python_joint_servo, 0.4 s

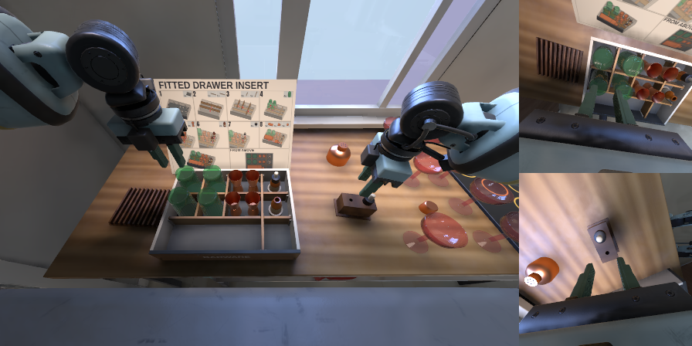R joints 109 58 -78 119 -92 96 -13, 441 -269 129, 0 1 -100, -96 28 0, 41. L joints 133 46 -95 113 102 -91 -113, 458 199 199, 1 -1 -100, 0 -100 1, 30. Torso joints 397. Base. Head 0 52. Camera 193 0 494, 62 0 -79, 0 -100 0
right.servo_j([1.897, 1.021, -1.355, 2.083, -1.600, 1.675, -0.232])
right.gripper.move(0.041)
left.servo_j([2.320, 0.809, -1.658, 1.978, 1.783, -1.583, -1.974])
left.gripper.move(0.030)
torso.move(0.397)
base.move(0.000, 0.000, 0.000)
head.move(-0.001, 0.906)

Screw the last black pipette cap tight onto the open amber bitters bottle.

right.servo_j([1.836, 1.137, -1.367, 2.106, -1.642, 1.618, -0.468])
